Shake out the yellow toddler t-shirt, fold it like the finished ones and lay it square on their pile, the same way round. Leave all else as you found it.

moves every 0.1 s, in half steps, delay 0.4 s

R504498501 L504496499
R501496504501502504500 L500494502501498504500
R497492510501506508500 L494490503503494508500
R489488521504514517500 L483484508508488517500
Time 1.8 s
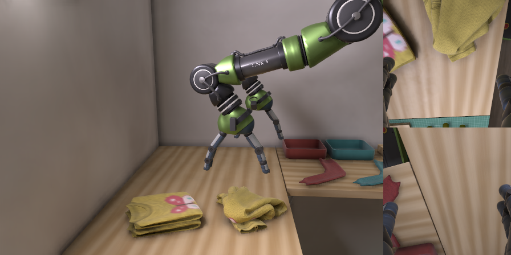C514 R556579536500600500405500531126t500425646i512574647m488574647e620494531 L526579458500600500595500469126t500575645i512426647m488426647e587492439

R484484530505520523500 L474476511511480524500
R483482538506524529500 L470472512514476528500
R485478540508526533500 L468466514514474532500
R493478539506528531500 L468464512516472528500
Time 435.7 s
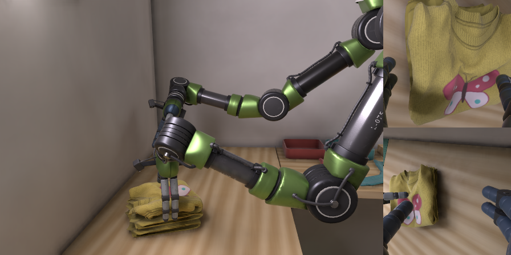C514 R472579521465580451478544587090t500446645i512553646m488553647e571554541 L480600461489595529477469592126t500574645i512427647m488427646e571583420

hold
hold
hold
hold
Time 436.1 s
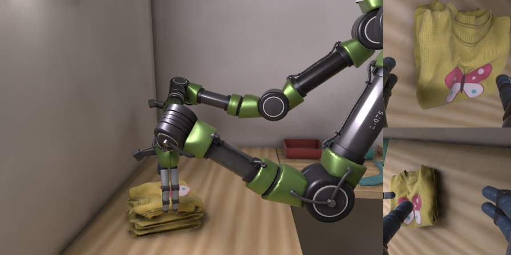C514 R472579521465580451478544587090t500446645i512553646m488553647e571554541 L480592459489595528477470592126t500574645i512427647m488427646e568582420

hold
L506492503497498504500
L508486503495498507500
L509476505488496515500
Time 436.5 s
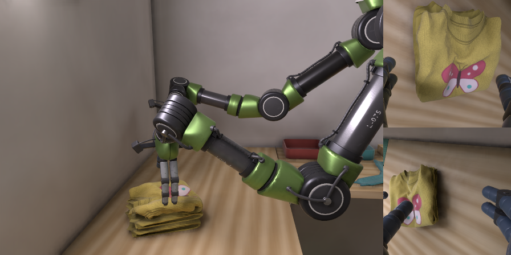C514 R472579521465580451478544587090t500446645i512553646m488553647e571554541 L480588459489595528477470592126t500574645i512427647m488427646e567581420

L511470508483496520500
L513464510481494524500
L515462510478494525500
L515462510478494525500
L515462510478494525500
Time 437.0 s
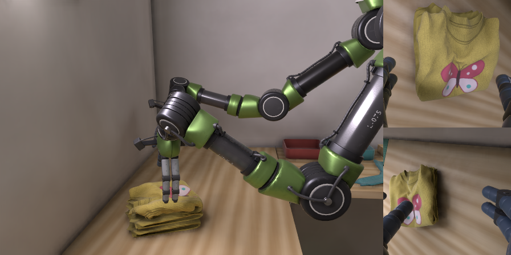C514 R472579521465580451478544587090t500446645i512553646m488553647e571554541 L480587460486595526477471593126t500574645i512427647m488427646e568581421

L513464510478494525500
L513462510478494525500
L513462510478496525500
L513464508481496524500
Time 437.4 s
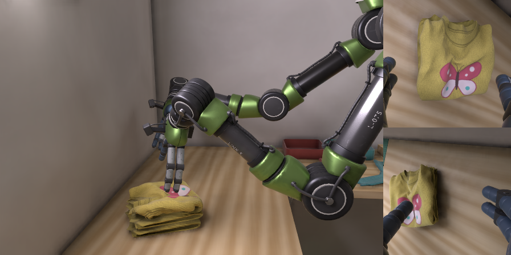C514 R472579521465580451478544587090t500446645i512553646m488553647e571554541 L482581461473595515477479595126t500574645i512427647m488427646e570582423

L511470508483496520500
L509476505486496516500
L507482505
hold
